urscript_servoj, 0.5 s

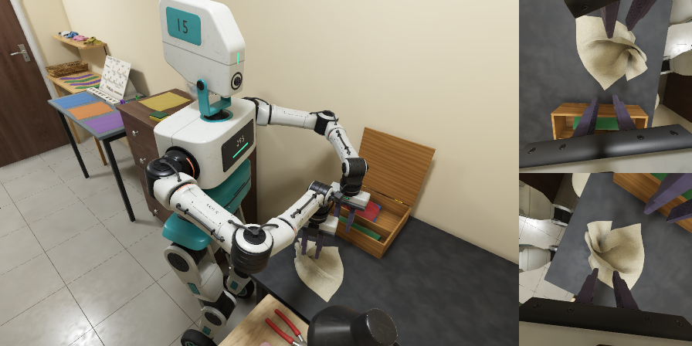R joints 82 19 -94 97 82 -85 -15, 421 -34 91, -1 -1 -100, 100 7 -1, 34. L joints 80 28 -87 89 81 -89 -35, 491 114 111, 0 0 -100, -99 11 0, 34. Torso joints 380. Base. Camera 546 -701 883, -35 74 -58, 90 43 0
servoj([1.4305, 0.3249, -1.6379, 1.6915, 1.4322, -1.4837, -0.2634]) # right
rq_move(187) # right
servoj([1.4024, 0.4820, -1.5104, 1.5591, 1.4190, -1.5538, -0.6115]) # left
rq_move(187) # left
set_torso([0.380])
set_base([0.000, 0.000, 0.0000])

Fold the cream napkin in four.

servoj([1.4294, 0.4017, -1.6447, 1.6081, 1.4380, -1.4561, -0.2193]) # right
servoj([1.3390, 0.4580, -1.5150, 1.5763, 1.3684, -1.5279, -0.2288]) # left
set_base([0.000, 0.000, 0.0004])
